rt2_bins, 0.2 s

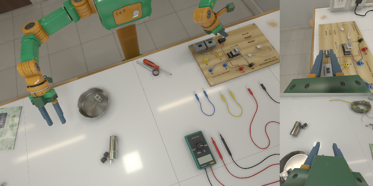R 489 -431 109, 66 -12 -74, -20 -98 -2, 44. L 330 408 73, 2 70 -72, 100 -1 1, 22. Camera 720 -94 724, -35 3 -94, 32 94 -9

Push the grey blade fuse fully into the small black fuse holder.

0 128 128 128 128 128 128 113 127 117 155 128 128 128 184
